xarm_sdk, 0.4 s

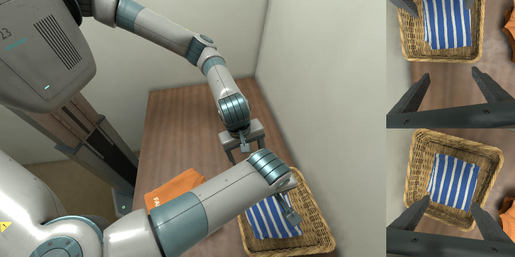R 755 -71 176, 18 15 -97, -82 -52 -23, 95. L 679 51 177, 25 4 -97, -82 -52 -23, 95. Base. Camera 657 -276 764, -29 54 -79, 94 33 -12
right.set_servo_cartesian([754.9, -71.0, 176.1, -166.7, 1.6, -57.6])
right.set_gripper_position(630)
left.set_servo_cartesian([679.3, 51.1, 177.1, -166.5, -5.7, -59.2])
left.set_gripper_position(631)
base.move(0.0, 0.0, 0.0)

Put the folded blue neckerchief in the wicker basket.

right.set_servo_cartesian([727.1, -7.7, 208.7, -169.3, 2.5, -53.0])
right.set_gripper_position(743)
left.set_servo_cartesian([631.9, 118.8, 207.9, -169.3, -7.0, -54.7])
left.set_gripper_position(737)
base.move(0.1, 0.1, 0.0)
